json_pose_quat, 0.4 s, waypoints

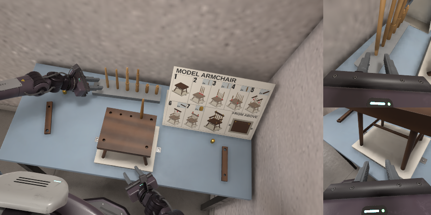R 331 -64 72, 47 67 -58, 82 -57 0, 40. L 626 245 83, 61 -55 -57, -67 -75 1, 34. Base. Camera 99 -167 1191, 44 9 -89, 39 -91 10
{"right": {"position": [0.331, -0.064, 0.072], "rotation": [0.213, -0.787, -0.412, -0.408], "gripper": 0.040}, "left": {"position": [0.626, 0.245, 0.083], "rotation": [0.167, 0.828, -0.314, 0.433], "gripper": 0.034}, "base": [0.000, 0.000, 0.000]}

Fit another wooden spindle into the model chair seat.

{"left": {"position": [0.664, 0.213, 0.065], "rotation": [0.165, 0.827, -0.319, 0.433]}}
